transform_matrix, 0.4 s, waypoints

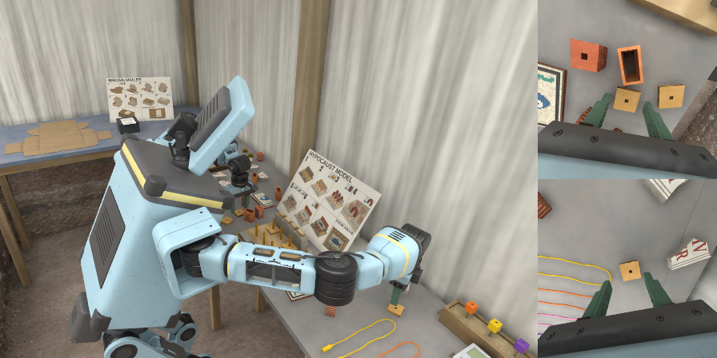R 597 -466 921, 0 -1 -100, 91 41 -1, 56. L 405 226 880, 0 0 -100, -100 -9 0, 56. Base. Camera -159 -936 1738, 45 75 -48, 86 -50 4
right matrix: -0.414 0.910 -0.003 0.597 0.910 0.414 -0.007 -0.466 -0.005 -0.006 -1.000 0.921; gripper: 0.056
left matrix: 0.086 -0.996 -0.005 0.405 -0.996 -0.086 0.002 0.226 -0.002 0.005 -1.000 0.880; gripper: 0.056
base: 0.000 0.000 0.000

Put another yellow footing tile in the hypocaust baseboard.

left matrix: 0.078 -0.997 0.005 0.404 -0.997 -0.078 -0.002 0.227 0.003 -0.005 -1.000 0.865; gripper: 0.034
base: -0.001 0.000 0.000
